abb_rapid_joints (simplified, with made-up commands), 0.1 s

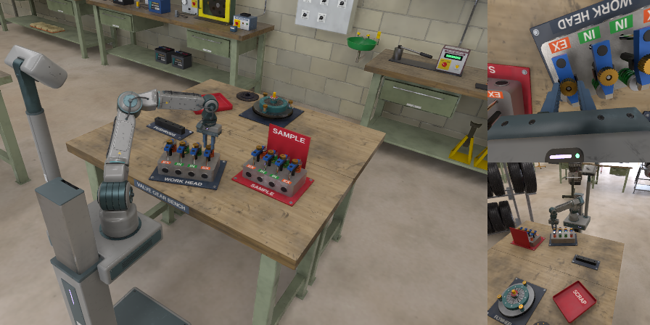R joints -39 49 -76 88 48 82 129, 595 -51 1131, -1 0 -100, -18 98 0, 28. Torso joints 591. Base. Camera -642 -957 2050, 73 41 -55, 53 -85 6
MoveAbsJ [-38.6,49.3,-76.4,87.8,48.2,81.6,129.0], v10, fine, tool0;
g_MoveTo 28.4;
Set_torso [591.4];
Set_base [0.0,0.0,0.0];

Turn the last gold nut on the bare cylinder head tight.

MoveAbsJ [-38.2,48.2,-75.0,87.7,46.8,80.8,123.2], v60, fine, tool0;
g_MoveTo 39.4;
